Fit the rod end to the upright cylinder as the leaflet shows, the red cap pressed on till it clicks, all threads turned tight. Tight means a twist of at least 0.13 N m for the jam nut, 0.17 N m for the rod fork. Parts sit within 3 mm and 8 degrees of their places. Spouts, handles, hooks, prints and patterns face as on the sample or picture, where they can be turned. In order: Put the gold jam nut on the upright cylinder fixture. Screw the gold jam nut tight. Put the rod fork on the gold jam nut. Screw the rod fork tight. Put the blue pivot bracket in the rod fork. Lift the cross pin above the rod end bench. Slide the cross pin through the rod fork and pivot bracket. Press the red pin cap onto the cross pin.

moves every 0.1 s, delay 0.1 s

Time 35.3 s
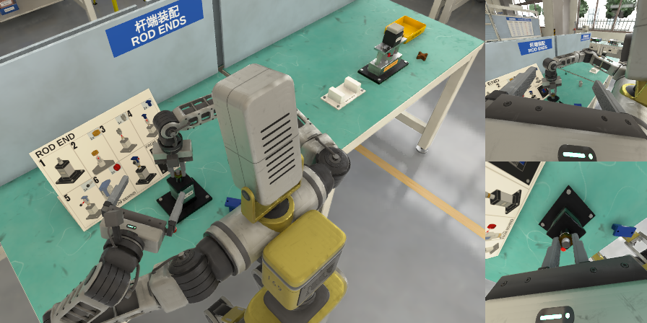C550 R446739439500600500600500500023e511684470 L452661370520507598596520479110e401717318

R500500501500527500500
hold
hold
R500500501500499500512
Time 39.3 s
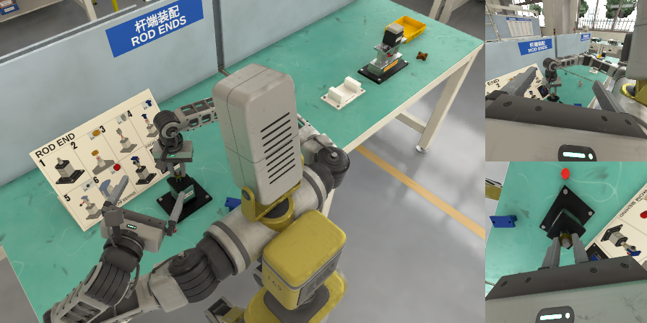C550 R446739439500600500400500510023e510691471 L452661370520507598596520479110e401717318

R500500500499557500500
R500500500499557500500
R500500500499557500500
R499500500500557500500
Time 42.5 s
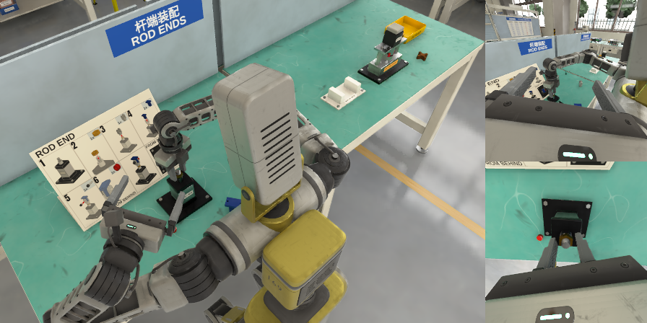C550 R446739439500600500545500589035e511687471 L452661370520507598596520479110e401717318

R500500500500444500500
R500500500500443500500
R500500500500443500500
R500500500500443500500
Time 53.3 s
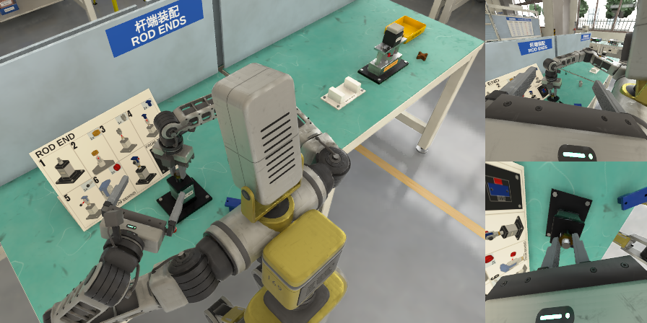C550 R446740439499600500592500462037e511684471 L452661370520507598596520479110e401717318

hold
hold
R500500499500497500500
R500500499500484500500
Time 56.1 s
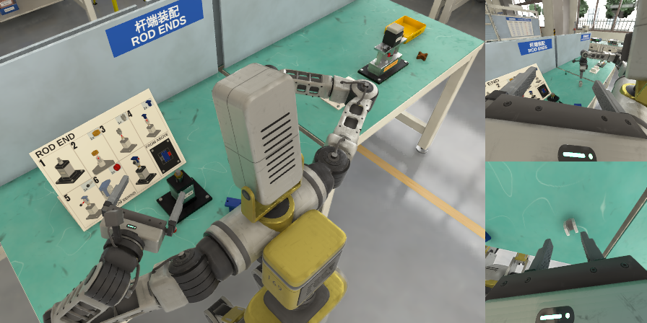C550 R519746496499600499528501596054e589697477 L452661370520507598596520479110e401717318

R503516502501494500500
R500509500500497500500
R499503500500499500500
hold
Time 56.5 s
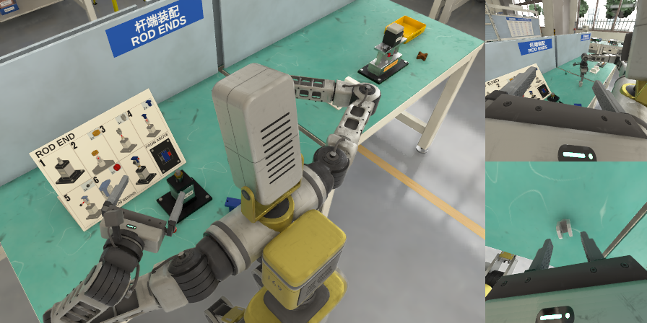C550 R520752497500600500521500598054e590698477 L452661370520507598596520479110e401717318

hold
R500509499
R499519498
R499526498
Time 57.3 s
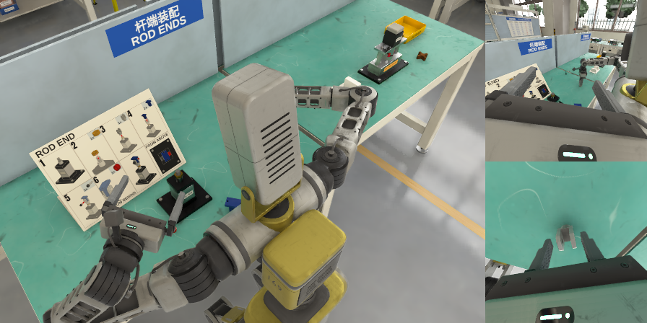C550 R520765496500600500520500598054e589701477 L452661370520507598596520479110e401717318

R500511500
R500506500
hold
hold
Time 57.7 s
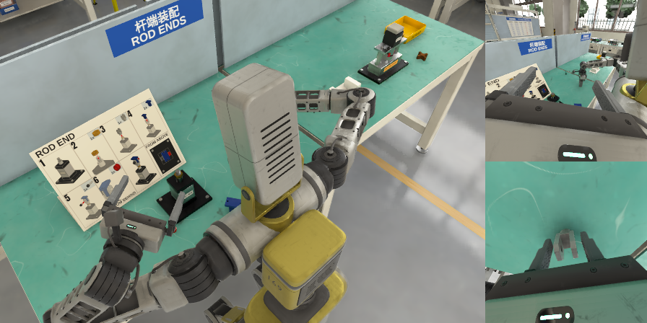C550 R520770496500600500520500598054e588703478 L452661370520507598596520479110e401717318

R500499500500500500474
hold
hold
R500500500500500500495
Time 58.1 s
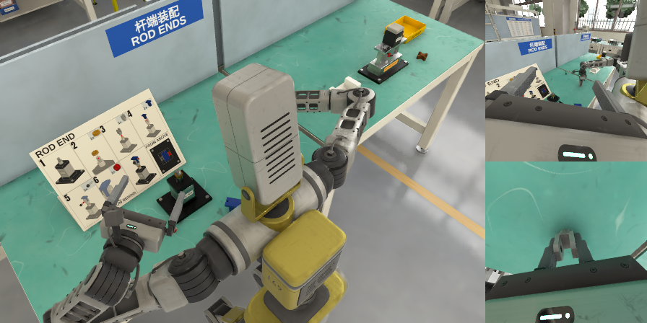C550 R520770496500600500520500598032e588703478 L452661370520507598596520479110e401717318

hold
R500500500500500500494
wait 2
R500490500500499500500
R499478499500497500500e502492500
R495466496500493500500e499489501
R489462491500490500500e494490502
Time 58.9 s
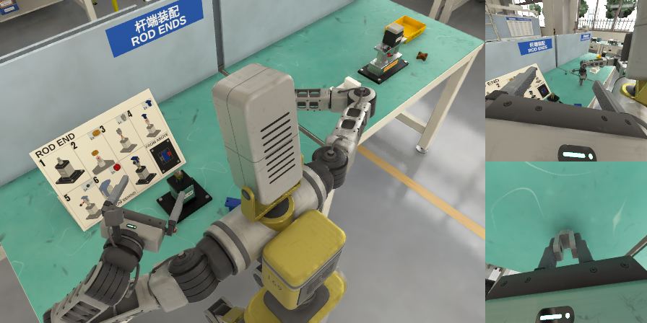C550 R519766496500600500518500598032e589701477 L452661370520507598596520479110e401717318

R477466483500489500500e484490507
R468474475500488500500
R463479471500488500500
R462482470500488500500
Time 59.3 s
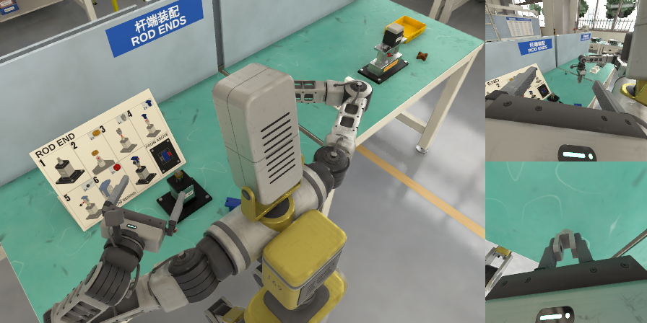C550 R511752489500600500502500600032e582697480 L452661370520507598596520479110e401717318

R461483470500488500500
R461484470500488500500
R461483470500488501500
R462483470500488501500
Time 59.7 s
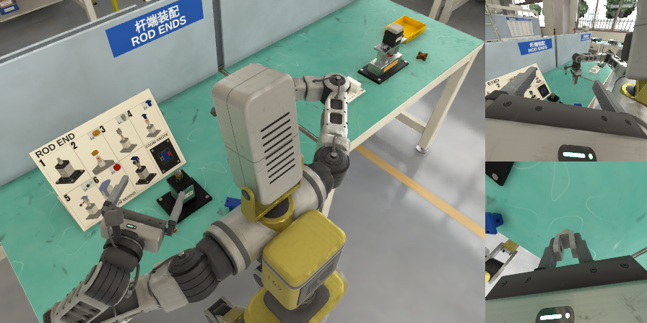C550 R492744474500600500482500598032e561693486 L452661370520507598596520479110e401717318

R462482470500489500500e455486499
R462482470500489500500
R462482470500488500500
R462482470499488500500
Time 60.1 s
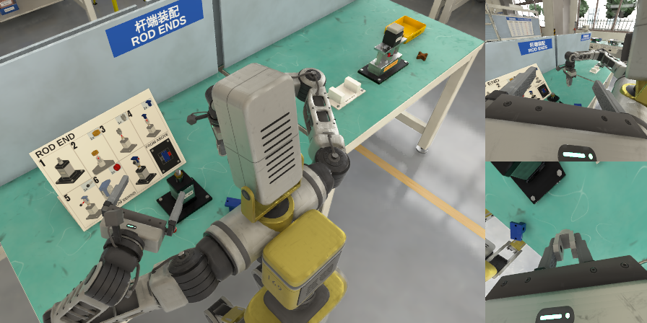C550 R477738463500600500467500594032e546689485 L452661370520507598596520479110e401717318

R462481471499488500500
R462479471500489501500
R463479471500489501500
R464481472500488501500
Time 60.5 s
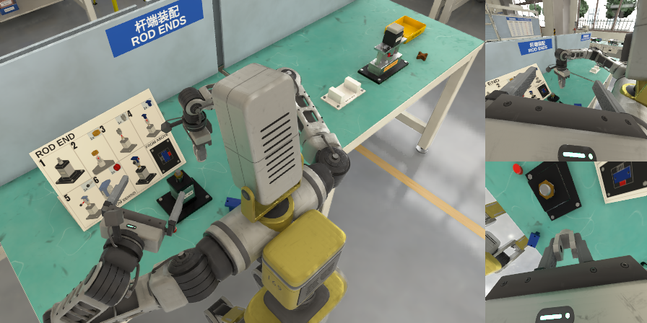C550 R461730451500600500451500587032e526685479 L452661370520507598596520479110e401717318

R468485475500489500500
R474490480500491500500
R485499489500494501500
R495507497500496501500
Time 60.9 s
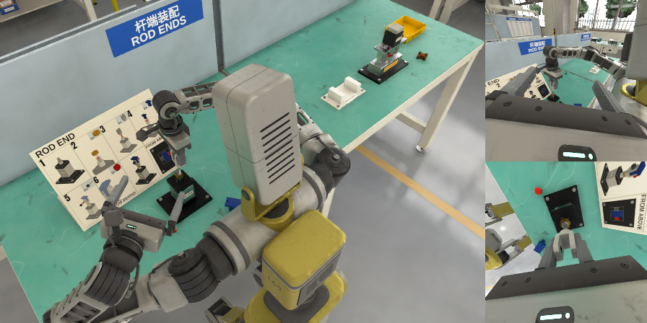C550 R447724440501600500438501578032e511681470 L452661370520507598596520479110e401717318

R500507500
hold
hold
hold
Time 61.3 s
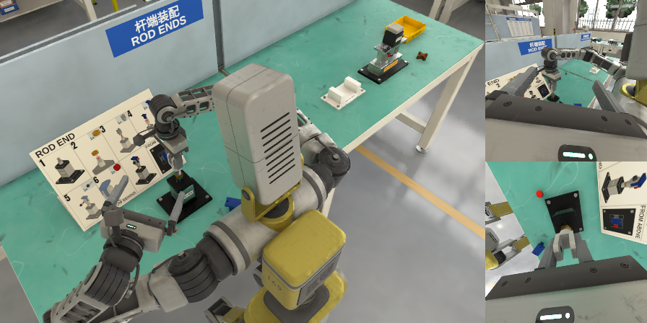C550 R446726439500600500435500576032e510682470 L452661370520507598596520479110e401717318

R500506500
R500511499
R500511499
R500508500
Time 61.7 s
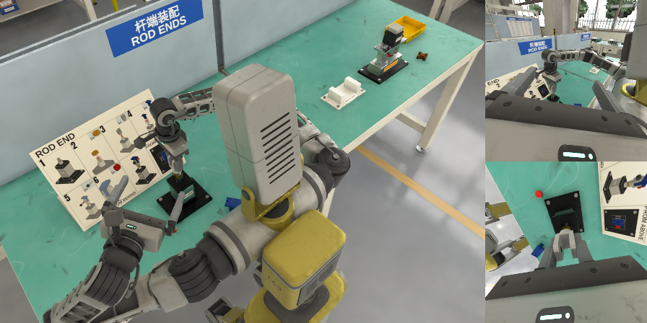C550 R446729439500600500435500576032e510684470 L452661370520507598596520479110e401717318

R500506500
R500505500500503500500
R500503500500523500500
R500501500500544500500
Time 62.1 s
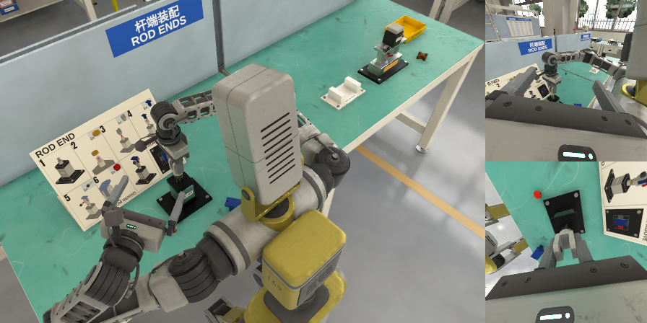C550 R446732439500600500439500580032e510685470 L452661370520507598596520479110e401717318

R500501500500554500500
R500501500500556500500
R500501500500557500500e502491499
R500501500500557500500
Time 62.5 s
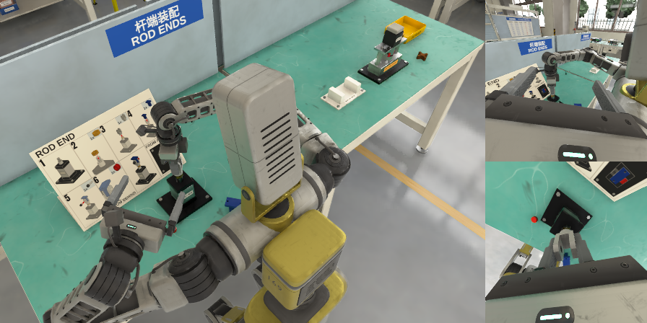C550 R446732439500600500514500599032e511683470 L452661370520507598596520479110e401717318

R500501500500557500500
R500501500500557500500
R500501500500557500500
R501501500499556500500
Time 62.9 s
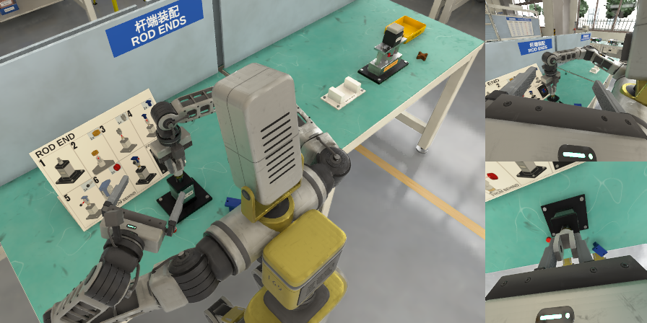C550 R446732439500600500583500555032e511680470 L452661370520507598596520479110e401717319

R501501500499556500500
R500501500499557500500
R500501500499557500500
R500501500499553501500
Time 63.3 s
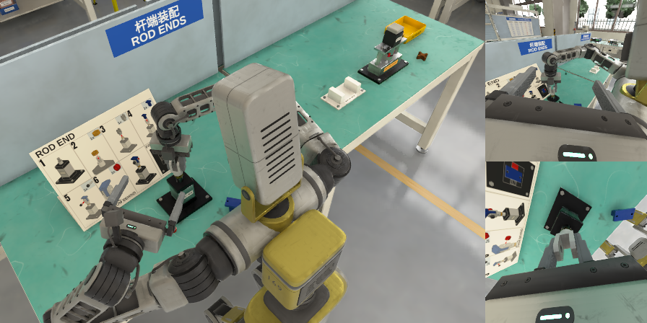C550 R446732439500600500597500476032e512677469 L452661370520507598596520479110e401717318

R500501500500534501500
hold
hold
hold
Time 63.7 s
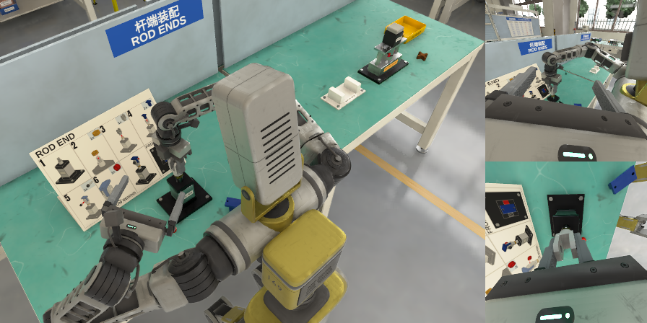C550 R446732439500600500579500439032e512675468 L452661370520507598596520479110e401717318

R500499500500500500500
hold
hold
hold
R500500500500500500522
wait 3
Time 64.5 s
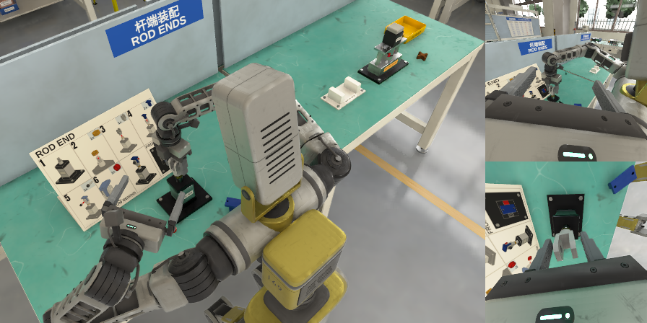C550 R446732439500600500579500439054e512675468 L452661370520507598596520479110e401717318

R500500500500491500500
R500501500500471501500
R500501500500454501500
R500501500500448500500
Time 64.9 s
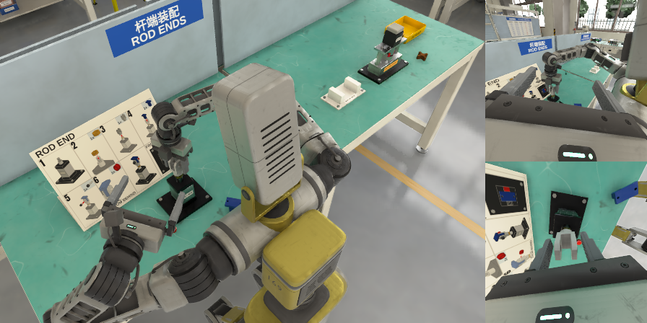C550 R446732439499600500593501463054e512676469 L452661370520507598596520479110e401717318

R500501500500447499500
R500500500500447500500
R500500500500447500500
R500499500500447500500
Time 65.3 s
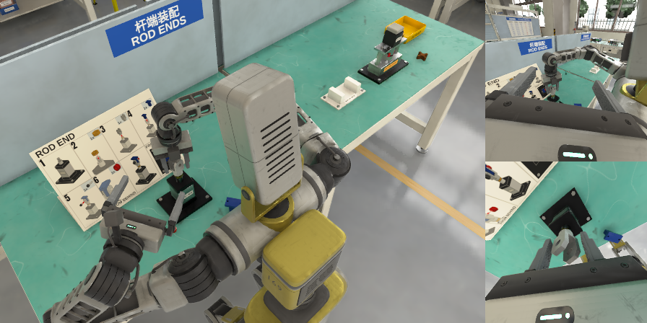C550 R446732439500600500592500539054e512679470 L452661370520507598596520479110e401717318

R500500499500447500500
R500500499500447500500
R500500500501447501500
R500500500500447501500
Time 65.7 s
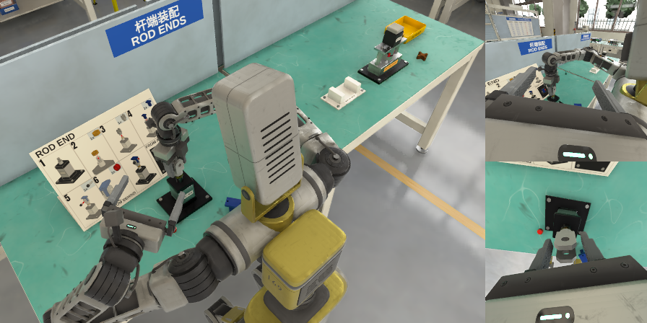C550 R446732439500600500537500593054e511682470 L452661370520507598596520479110e401717318

R500500500500447500500
R500499501500447500500
R500500500500447500500
R500500500500447500500
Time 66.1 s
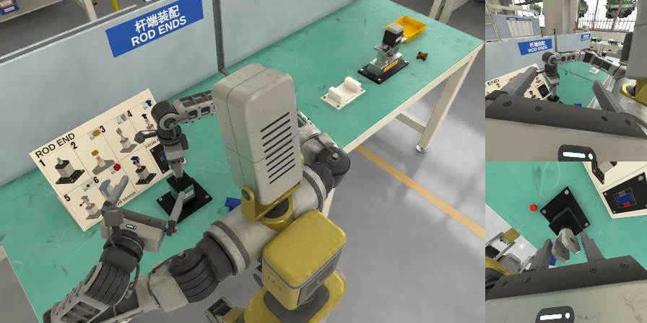C550 R446732439500600500461500592054e511685471 L452661370520507598596520479110e401717318

R499500500501447500500
R500500500501447500500
R500500500500446500500
R500500500500446500500
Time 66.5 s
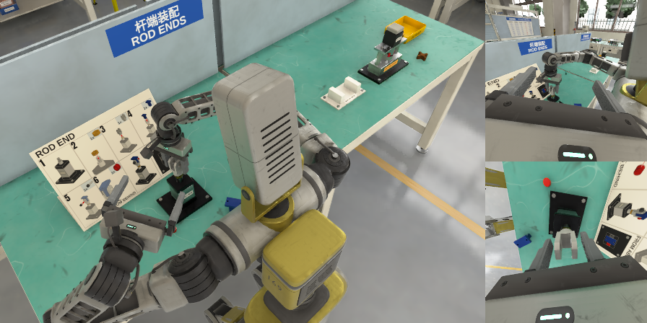C550 R446732439500600500407500537054e510687471 L452661370520507598596520479110e401717318

R500500500500447500500
R500500500500447500500
R500499500500447500500
R500499500500447500500
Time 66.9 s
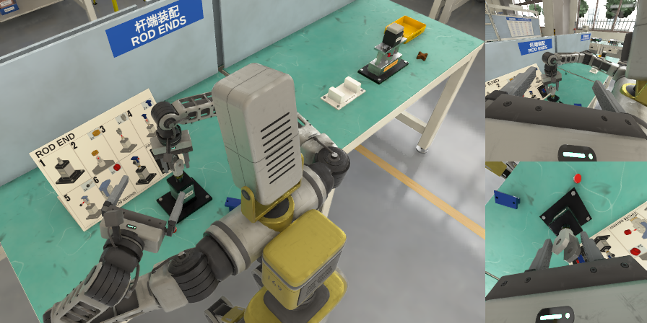C550 R446732439500600500408500460054e510689471 L452661370520507598596520479110e401717318

R500500500500455500500
R500501500500475500500
R500500500
hold
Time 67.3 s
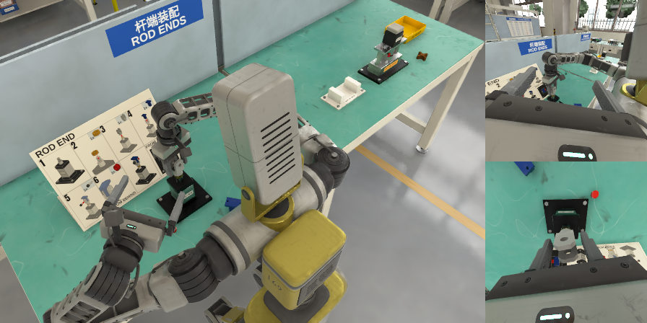C550 R446732439500600500440500420054e510690471 L452661370520507598596520479110e401717318

R500500500500500500475
R500500500
hold
R500500500500501500495
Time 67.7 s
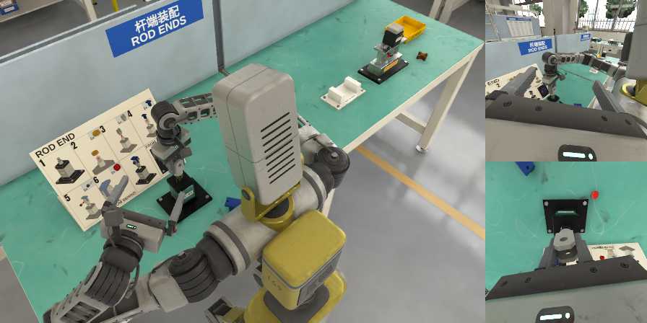C550 R446732439500600500440500420032e510690471 L452661370520507598596520479110e401717318

hold
R500500500500500500500
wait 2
R500500500500523500500
R500500500500547500500
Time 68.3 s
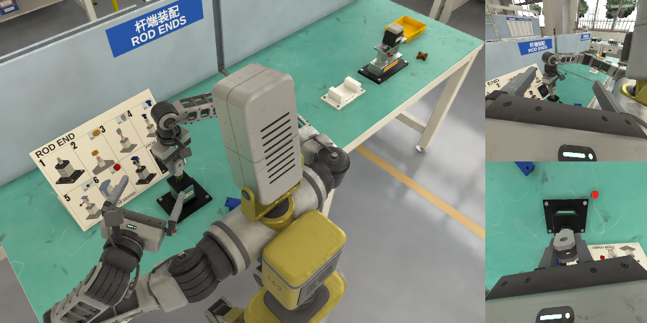C550 R446732439500600500439500420032e510690471 L452661370520507598596520479110e401717318

R500500500500556500500
R500500500500556500500e502493500
R500500500500557500500
R500500500500557500500
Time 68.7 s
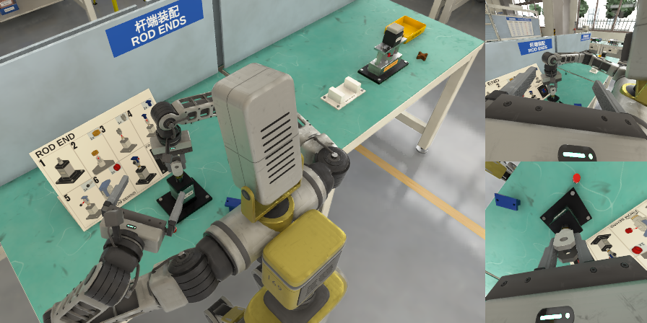C550 R446732439500600500402500483032e510688471 L452661370520507598596520479110e401717318

R500500500500557500500
R500500500500557500500
R500500500500557500500
R500500500500556500500
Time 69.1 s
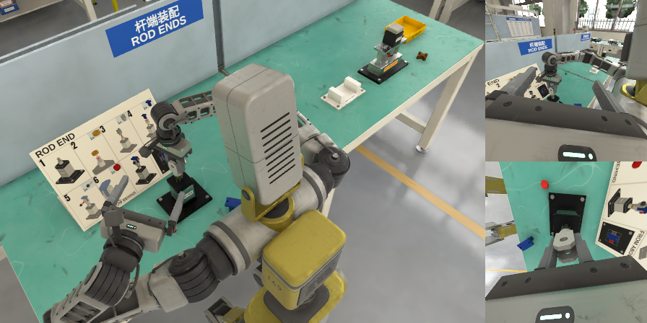C550 R446732439500600500421500562032e510686470 L452661370520507598596520479110e401717318

R500500500500556500500
R500500500500557500500
R500500500500557500500
R500500500500557500500
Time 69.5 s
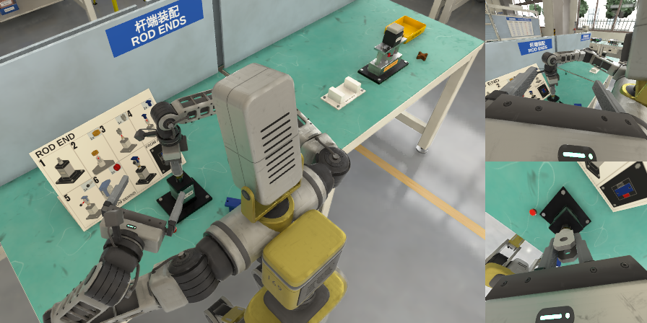C550 R446732439500600500493500600032e510684470 L452661370520507598596520479110e401717318

R500500500500557500500
R500500500500557500500
R500500500500557500500
R500500500500556500500e503490499
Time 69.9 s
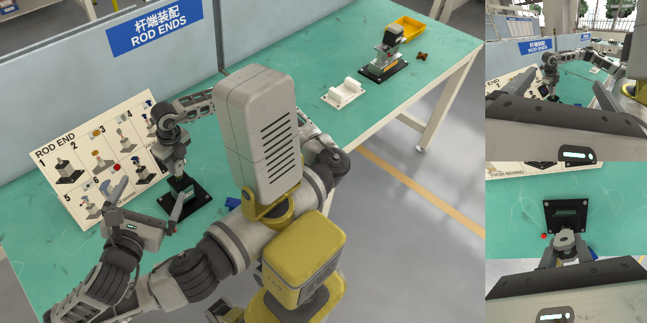C550 R446732439500600500570500572032e511682470 L452661370520507598596520479110e401717318

R500500500500556500500
R500500500500557500500
R500500500500557500500
R500500500500553500500
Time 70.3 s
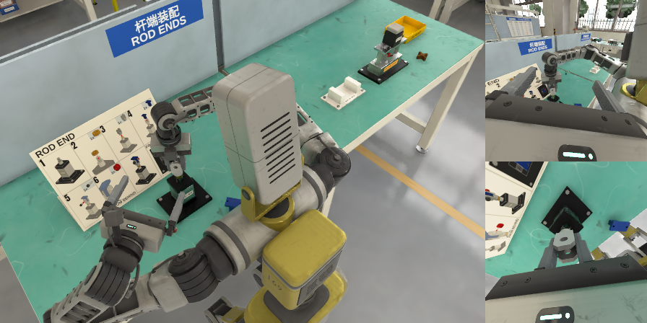C550 R446732439500600500600500496032e511678469 L452661370520507598596520479110e401717319

R500500500500534500500
hold
hold
hold
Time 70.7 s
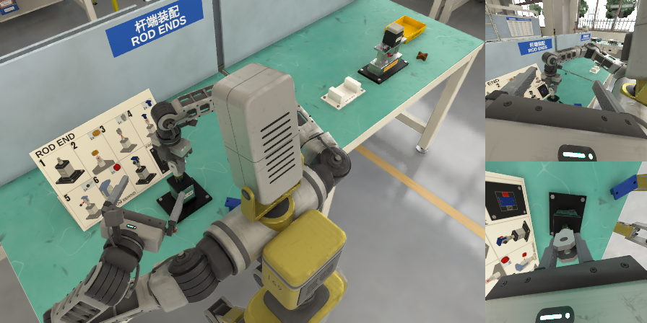C550 R446732439500600500585500448032e512676468 L452661370520507598596520479110e401717319

R500500500500500500522
hold
hold
hold
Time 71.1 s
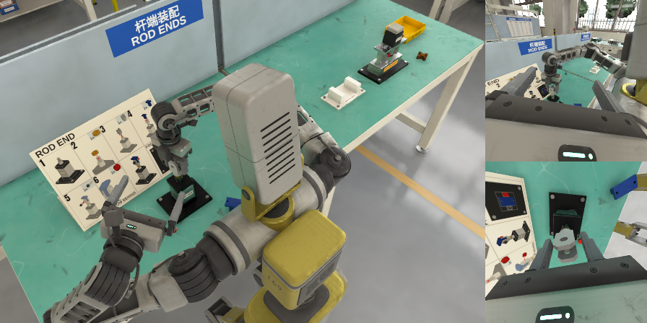C550 R446732439500600500585500448054e512676468 L452661370520507598596520479110e401717319

R500500500500488500500
R500500500500467500500
R500500500500453500500
R500500500500448501500
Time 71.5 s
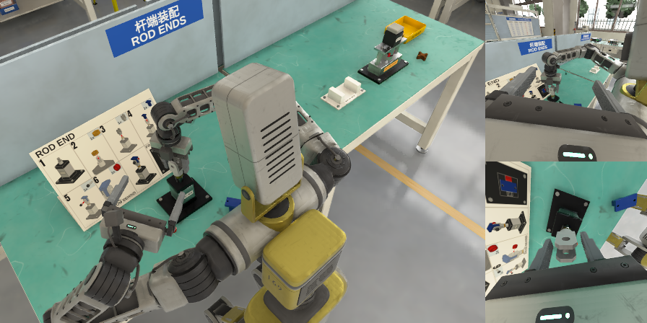C550 R446732439500600500597500477054e512677469 L452661370520507598596520479110e401717319

R500500500500447501500
R500500500500447500500
R500500500500447500500
R500500500500446500500
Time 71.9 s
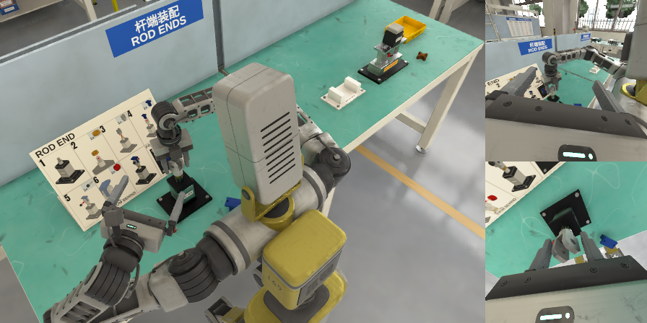C550 R446732439500600500586500552054e511680470 L452661370520507598596520479110e401717319

R500500500501447500500
R500500500501447500500
R500500499500447500500
R500500500500447500500
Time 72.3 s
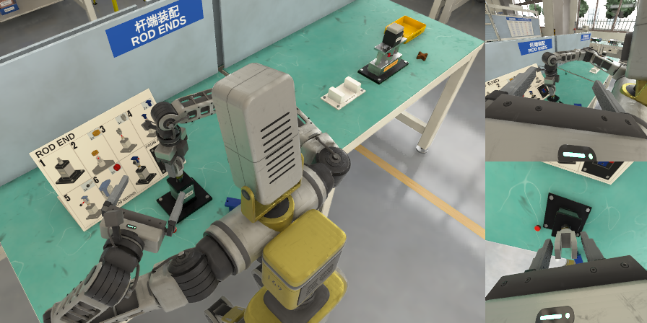C550 R446732439500600500523500597054e511683470 L452661370520507598596520479110e401717319

R500500500500447500500
R500500500500447500500
R500500500500447500500
R500500500500447500500
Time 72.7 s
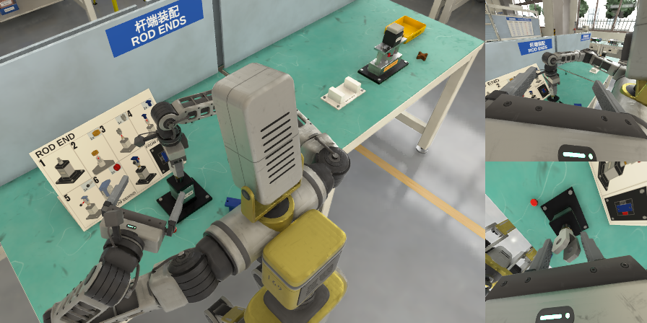C550 R446732439500600500448500585054e510685470 L452661370520507598596520479110e401717319

R500500500500447500500
R500501500500447500500
R500500500500447500500
R500500500500446500500
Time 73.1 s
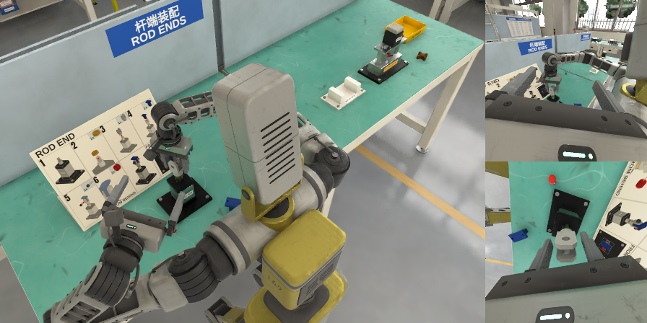C550 R446732439500600500403500524054e510687471 L452661370520507598596520479110e401717319

R500500500500446500500
R500500500500447500500
R500500500500447500500
R500500500500447500500
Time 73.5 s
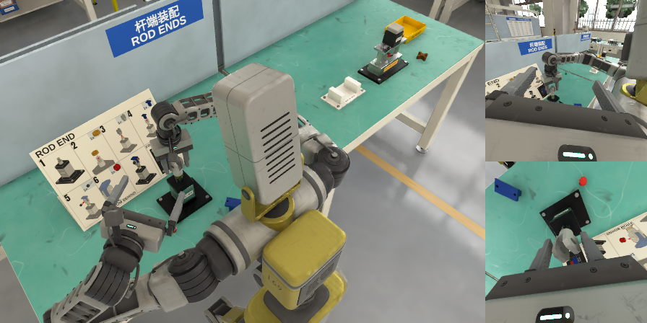C550 R446732439500600500420500440054e510689471 L452661370520507598596520479110e401717319

R500500500500459500500
R500500500500480500500
hold
hold
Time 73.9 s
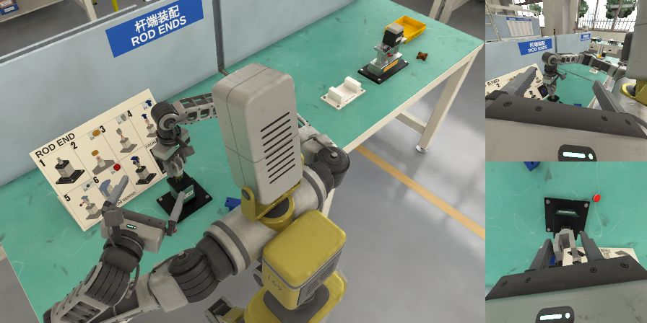C550 R446732439500600500448500415054e509690471 L452661370520507598596520479110e401717319

R500500500500500500475
hold
hold
R500500500500500500495
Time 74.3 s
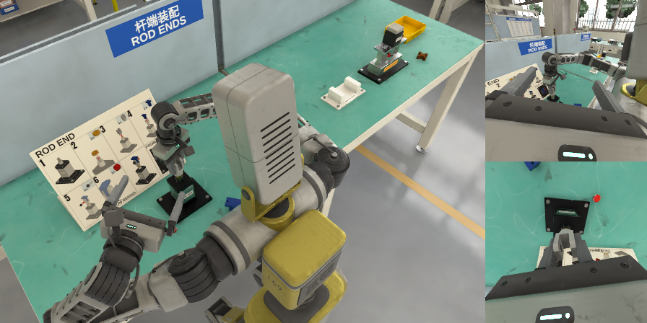C550 R446732439500600500448500414032e509690471 L452661370520507598596520479110e401717319

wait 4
R500500500500523500500
R500500500500547500500
R500500500500556500500
R500500500500556500500
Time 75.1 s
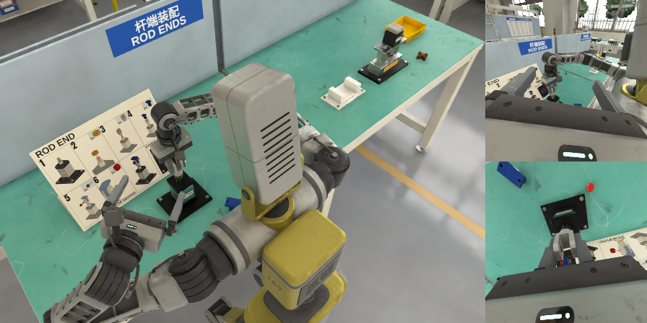C550 R446732439500600500417500444032e509689471 L452661370520507598596520479110e401717319

R500500500500557500500e502493500
R500500500500557500500
R500500500500557500500
R500500500500557500500
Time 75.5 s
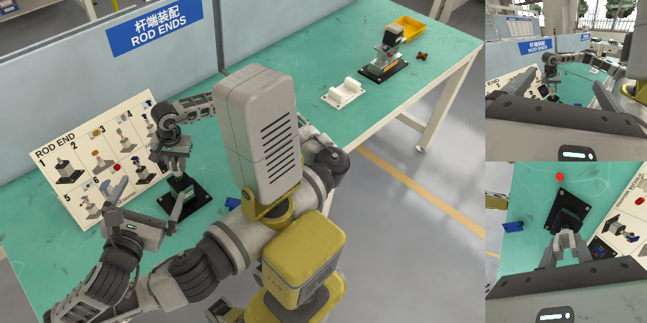C550 R446732439500600500403500524032e510687471 L452661370520507598596520479110e401717318

R500500500500557500500
R500500500500556500500
R500500500500556500500
R500500500500557500500
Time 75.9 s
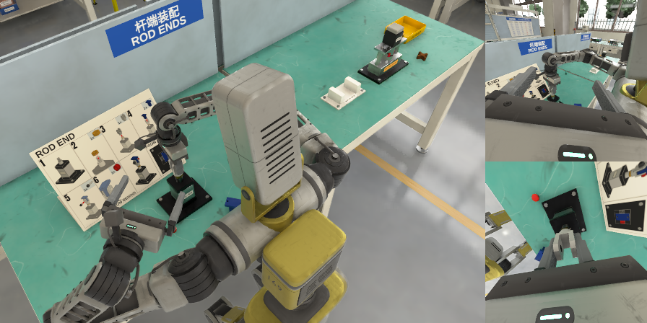C550 R446732439500600500453500588032e510685470 L452661370520507598596520479110e401717318

R500500500500557500500
R501500500500557500500
R501500500500557500500
R500500500500557500500
